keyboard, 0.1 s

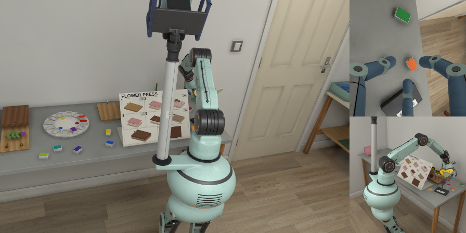R 255 983 1869, 37 87 33, 90 -25 -36, 43, tips 0 -30 147, 25 15 146, -26 14 147. Base. Camera 1113, 7 54 84, 99 -12 0

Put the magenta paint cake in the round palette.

> f16 s1 x1
